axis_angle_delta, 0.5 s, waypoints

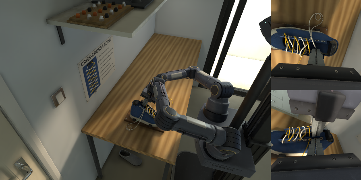R 548 -83 156, 34 84 -41, 83 -6 56, 3. L 549 -50 164, 36 -3 -93, 93 -7 36, 3. Base. Camera 363 818 1047, 21 -73 -65, -96 -28 0

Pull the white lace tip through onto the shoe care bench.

right position: 0.0 0.1 0.0; rotation: -0.70 -0.16 0.70 0.2; gripper: 0.3
left position: 0.1 0.0 -0.1; rotation: 0.52 -0.47 0.71 0.5; gripper: 1.3
base: 0.0 0.0 0.0
